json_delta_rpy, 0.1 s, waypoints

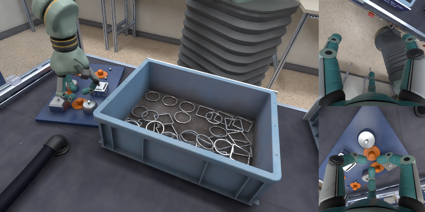R 72 -726 53, 0 1 -100, -36 -93 -1, 25, tips 0 -21 133, 18 10 133, -18 10 133. L 481 108 377, 0 0 -100, 0 -100 0, 142, tips 0 82 147, 71 -41 147, -71 -41 147. Base. Camera 596 -815 443, -60 46 -65, 55 83 7

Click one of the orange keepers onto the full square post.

{"right": {"position": {"x": 0.6, "y": 0.1, "z": -21.1}, "rotation": {"roll": -0.2, "pitch": -0.2, "yaw": -0.9}, "thumb": {"thumb_x": 0.0, "thumb_y": -0.4, "thumb_z": 0.0}, "index": {"index_x": 0.3, "index_y": 0.4, "index_z": 0.3}, "middle": {"middle_x": -0.3, "middle_y": 0.4, "middle_z": 0.5}}, "left": {"position": {"x": 0.1, "y": 0.1, "z": -0.1}}}
